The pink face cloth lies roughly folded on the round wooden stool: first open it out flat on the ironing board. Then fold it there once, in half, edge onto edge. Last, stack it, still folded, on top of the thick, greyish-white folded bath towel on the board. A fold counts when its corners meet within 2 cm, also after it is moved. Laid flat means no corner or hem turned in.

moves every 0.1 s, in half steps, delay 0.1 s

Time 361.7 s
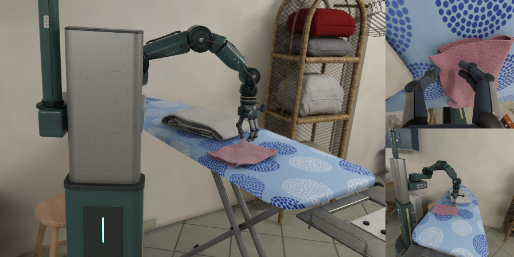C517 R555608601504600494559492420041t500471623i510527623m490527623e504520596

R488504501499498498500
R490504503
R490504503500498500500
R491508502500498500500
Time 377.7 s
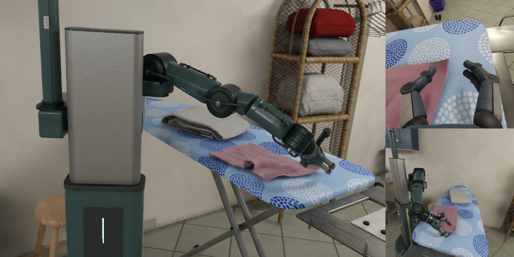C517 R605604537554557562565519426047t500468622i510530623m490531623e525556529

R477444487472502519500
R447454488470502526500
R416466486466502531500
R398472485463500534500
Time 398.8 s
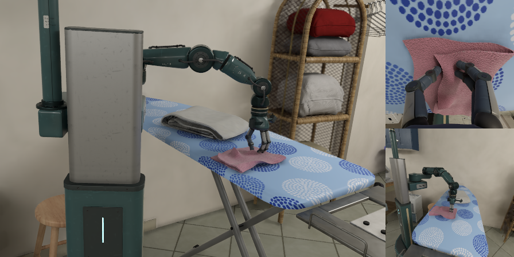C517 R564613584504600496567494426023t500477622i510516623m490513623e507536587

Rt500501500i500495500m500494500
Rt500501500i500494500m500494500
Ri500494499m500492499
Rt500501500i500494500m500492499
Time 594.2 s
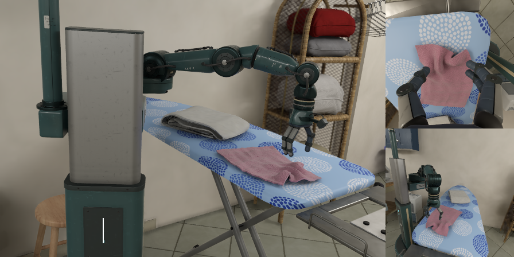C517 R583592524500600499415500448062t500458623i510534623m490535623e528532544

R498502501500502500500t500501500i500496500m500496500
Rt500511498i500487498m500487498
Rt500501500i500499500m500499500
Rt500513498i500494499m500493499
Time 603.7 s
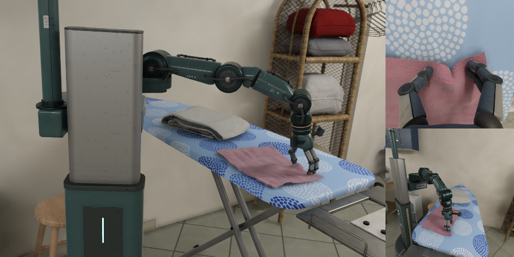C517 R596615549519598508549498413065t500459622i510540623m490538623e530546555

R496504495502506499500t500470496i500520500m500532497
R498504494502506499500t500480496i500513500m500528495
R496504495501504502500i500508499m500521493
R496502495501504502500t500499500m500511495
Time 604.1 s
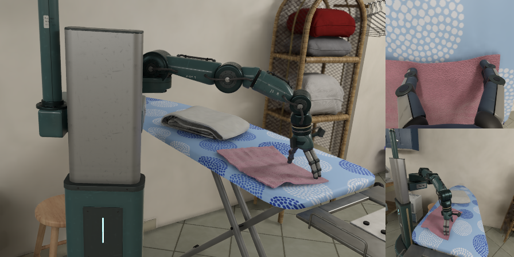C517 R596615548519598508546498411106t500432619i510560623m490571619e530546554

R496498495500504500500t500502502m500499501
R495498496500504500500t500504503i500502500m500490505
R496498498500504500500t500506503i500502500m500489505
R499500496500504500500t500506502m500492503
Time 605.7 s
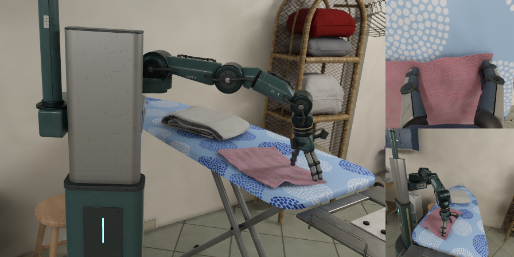C517 R596615544520598507538499408106t500437623i510562623m490561624e530545552

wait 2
R497488500m500502499
R496470498500500503500
R492454496500500503500t500499500
R483446491501500504500t500498499
R463456475498500507500e486474498
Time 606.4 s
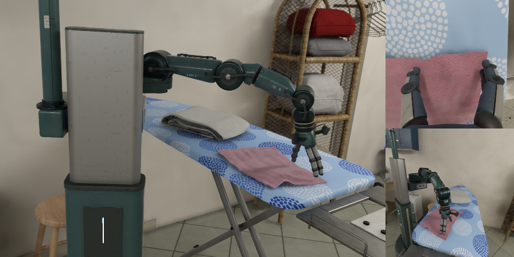C517 R595608542518598507538499408106t500438623i510562623m490562623e529539552

R447474458495500509500e476474496
R439486451496498511500e477478487
R436490446496498511500
R436490446496498511500
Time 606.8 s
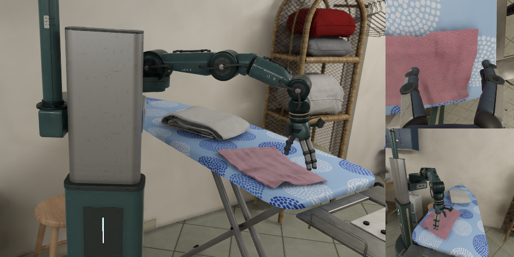C517 R585603534512599505539500408106t500437622i510562623m490563623e525535551

R435490449496498511500
R438492449496498511500
R441492452495498509500
R452492461496500508500
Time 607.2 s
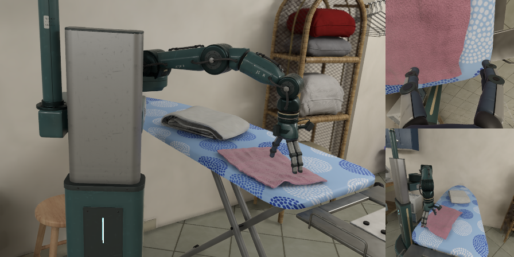C517 R570601521504600502540500408106t500437622i510562623m490563623e518530546

R469494476496500505500
R483498488
hold
hold
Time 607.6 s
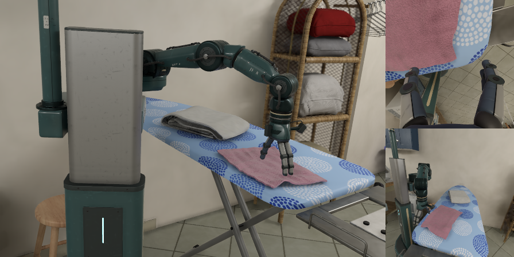C517 R564600516501600500540499408106t500437622i510562623m490563623e516528545

hold
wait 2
Rt500509500i500491500m500492500
Rt500512500i500488500m500488500
Rt500511500i500489500m500489500
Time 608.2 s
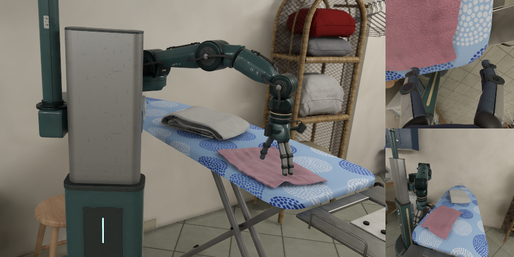C517 R564600516501600500540499408101t500442623i510557624m490558624e516528545

Rt500509499i500489499m500490499
Rt500507500i500489500m500490500
Rt500506500i500488500m500489500
Rt500506500i500488500m500489500
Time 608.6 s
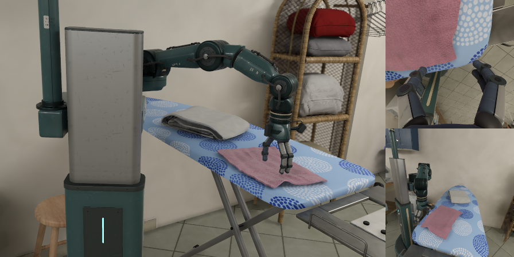C517 R564600516501600500540499408076t500453622i510543623m490544623e516528545

Rt500506500i500488500m500489500
Rt500507500i500488500m500489500
Rt500508500i500488500m500488500
Rt500509500i500495500m500490500
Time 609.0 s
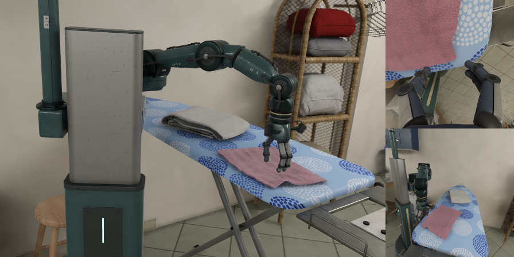C517 R564600516501600500540499408055t500460623i510529623m490531624e516528545

Rt500509500i500495500m500495500
Rt500511500m500496500
Rt500503499i500496499m500496499
Rt500513497i500488497m500487497
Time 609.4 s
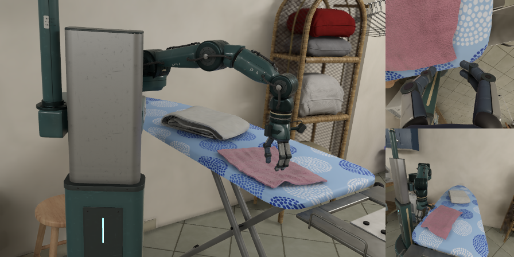C517 R564600516501600500540499408037t500472623i510523623m490524624e516528545

Rt500503499i500498499m500498499
Rt500513497i500493498m500493498
Rt500499501i500506501m500506501
hold
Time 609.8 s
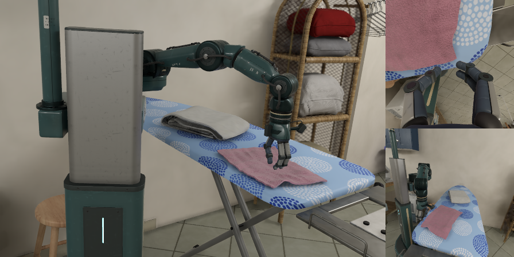C517 R564600516501600500540499408021t500481620i510516621m490517622e516528545

Ri500506502
hold
hold
hold
hold
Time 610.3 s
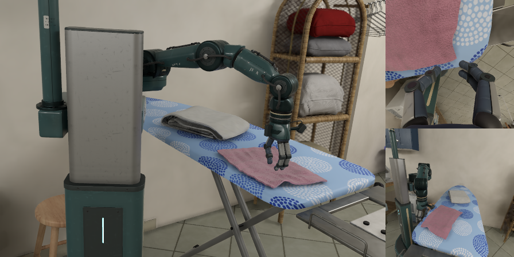C517 R564600516501600500540499408031t500477622i510523623m490523623e516528545

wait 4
R500506503501496502500
R505520504505488504500
R511530504508482504500
R514532505508482504500
R509524505505486504500
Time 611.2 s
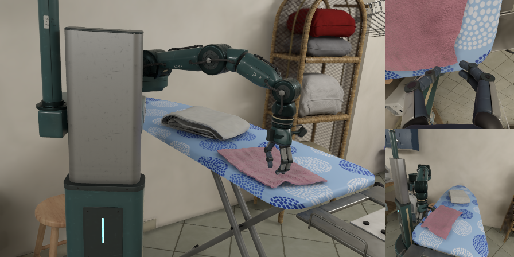C517 R566605517498600504549505413031t500477622i510523623m490523623e520533542

R501510504
R498500504502498499500
R497498502
R498500501500500500500
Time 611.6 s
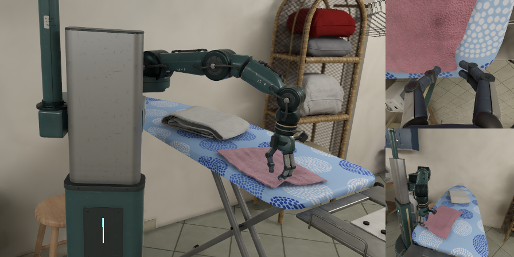C517 R567607517496600506553507416031t500477622i510523623m490523623e521534541

R498500501
hold
R497502502
R497512502
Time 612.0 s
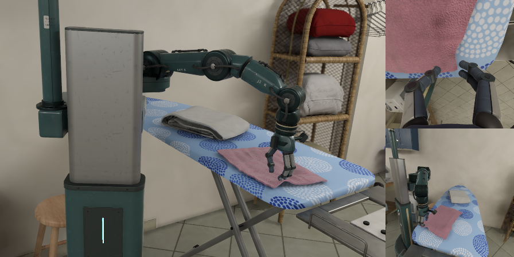C517 R567607517496600506553507415031t500477622i510523623m490523623e521534541

R498520501
R498522501
R498522501
R497522502
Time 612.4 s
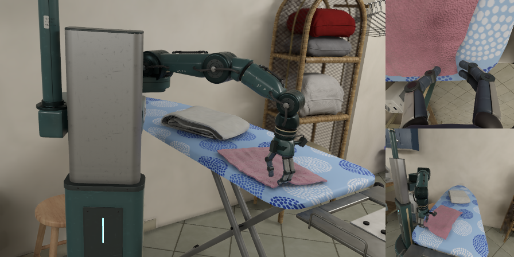C517 R567611517496600506553507415031t500477622i510523623m490523623e522537541

R497514502
hold
hold
hold
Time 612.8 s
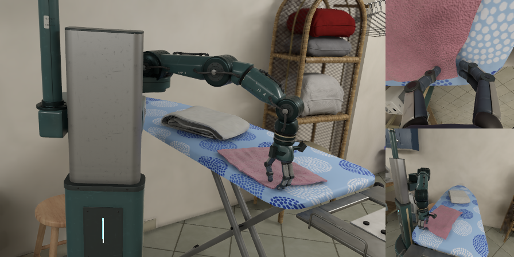C517 R567615517496600506553507415031t500477622i510523623m490523623e522538541

Ri500499499
R498500504t500504500i500495499m500496500
Ri500495500
R501498504t500504500m500496500
R501498504t500504500i500496500m500496500
R501500504t500504500i500495500m500496500
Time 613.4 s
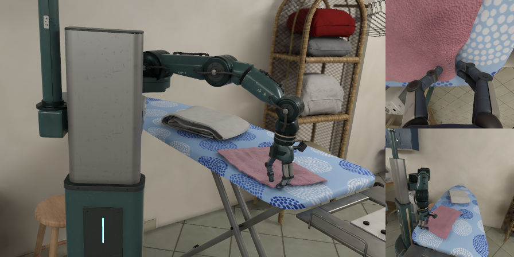C517 R568615517496600506553507416023t500481622i510518623m490519623e522539541

Rt500504500i500495500m500496500
R498498504t500504500i500495500m500496500
R499498506t500504500i500495500m500496500
Rt500504500i500495500m500496500
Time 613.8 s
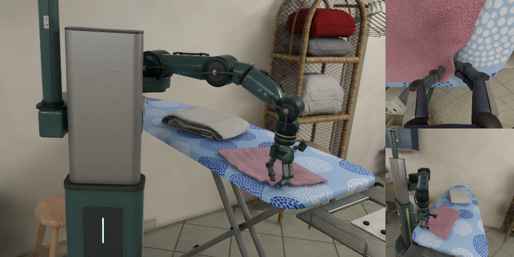C517 R568615518496600506553507416013t500485622i510512623m490514623e522539541

R500500503t500504500i500496500m500496500
R500500503t500505500m500496500
Rt500506498i500496498m500496499
Rt500517492i500486494m500487495
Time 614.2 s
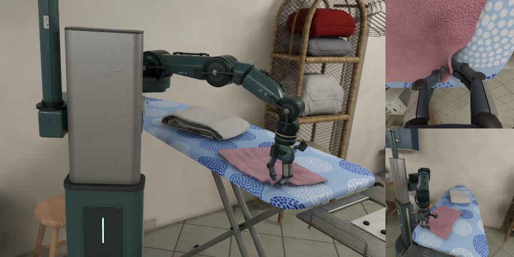C517 R568615518496600506553507415004t500490622i510508623m490510623e523539541

Rt500525485i500479490m500480490
Rt500519488i500484492m500484492
Rt500516491i500486494m500488494
Rt500513493i500489495m500490496
R498494504500502500500t500510495i500491496m500492497
R498484514497510500500t500509496i500492497m500493497
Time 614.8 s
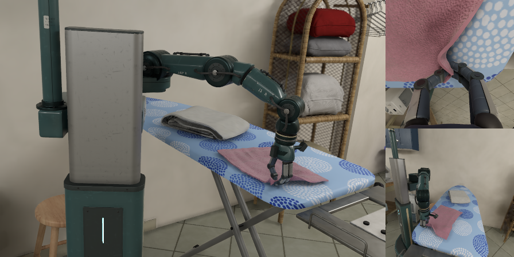C517 R568615518496600506553507415000t500494620i510505622m490506622e523539541

R498474527495518496500t500508496i500493497m500494497
R498466540492524496500t500507497i500494498m500495498
R497464548493526498500t500506497m500496498e483480546
R496470554493526498500t500505498i500495499
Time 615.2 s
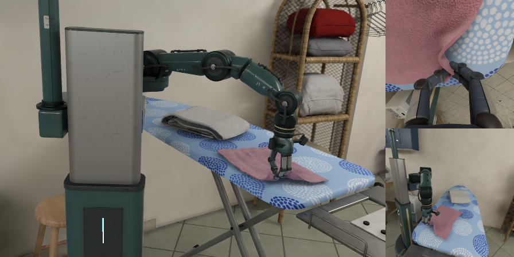C517 R569609525499600502540502408000t500493621i510505622m490507622e520534550

R494480558493526498500i500496498
R491490560494524499500t500504499i500496499m500496499
R489494561496522501500i500497499m500497499
R489496561496522501500t500503499
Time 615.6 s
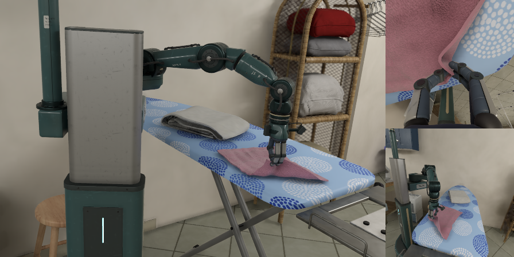C517 R568605536500600498524498403000t500493621i510505622m490507622e517531558

R489496561494522499500t500502499i500498499m500498499
R488496560496522498500t500501500
R488496560497522500500i500499500m500499500
R489496561496522501500t500501500
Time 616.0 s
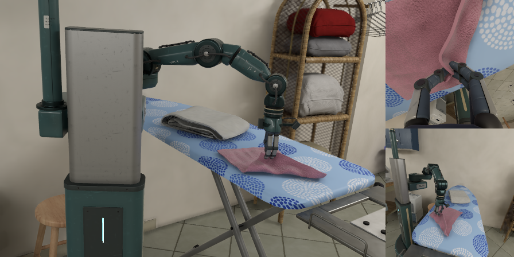C517 R566605551500600495505495400000t500493622i510505623m490508623e513528569

R490498556496520501500t500501500
R491498545497516500500
R493496530499512498500
R495498514
